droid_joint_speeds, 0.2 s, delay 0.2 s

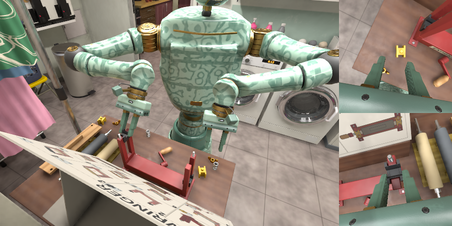R joints 86 57 -86 136 86 -119 -43, 456 -256 176, 56 -22 -80, -35 -94 1, 26. L joints 104 25 -108 119 90 -85 -62, 453 55 135, 38 -8 -92, -12 -99 4, 38. Torso joints 337. Base. Camera 868 -64 619, -77 -8 -64, -11 99 1

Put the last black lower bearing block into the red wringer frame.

[-0.42, -0.06, -0.17, -0.20, -0.71, 0.35, -0.09, 1.00, 0.00, 0.00, 0.00, 0.00, 0.00, 0.00, 0.00, 0.66, 0.000, 0.000, 0.000, 0.00]
